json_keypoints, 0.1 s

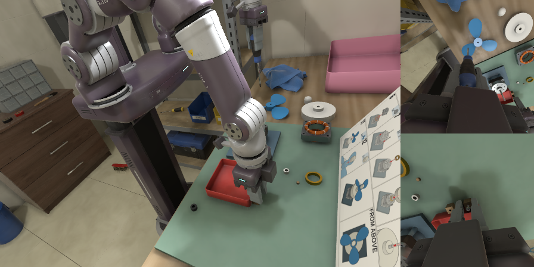R 467 -228 51, 3 4 -100, -15 -99 -5, 19. L 353 242 256, -1 0 -100, 77 -63 0, 29. Base. Camera 584 -545 497, -49 66 -57, 87 43 -24
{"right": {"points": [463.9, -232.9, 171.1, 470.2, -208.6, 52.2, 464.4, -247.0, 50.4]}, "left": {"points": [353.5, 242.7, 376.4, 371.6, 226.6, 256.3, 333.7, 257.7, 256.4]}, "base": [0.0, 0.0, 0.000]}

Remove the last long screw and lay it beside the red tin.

{"right": {"points": [462.4, -229.5, 196.0, 468.5, -205.4, 76.9, 463.9, -244.1, 75.3]}, "left": {"points": [353.5, 242.9, 376.6, 360.5, 235.7, 256.6, 344.7, 248.7, 256.7]}, "base": [0.0, 0.2, 0.000]}
